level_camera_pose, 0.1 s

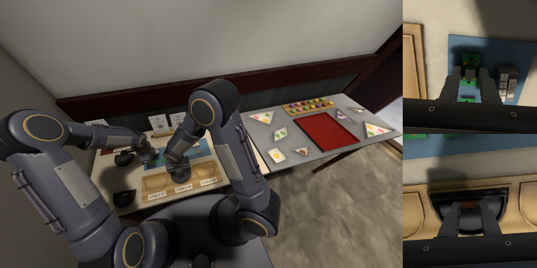R -111 700 273, 0 100 0, 97 0 25, 27. L -284 702 338, 0 100 0, -26 0 96, 26. Base. Camera 727, 0 80 60, 100 0 0
R472675318500600500597500525027 L429675334500600500474500596026 B500500500

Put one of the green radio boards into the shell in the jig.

R472675318500600500597500525042 L429675334500600500474500596010
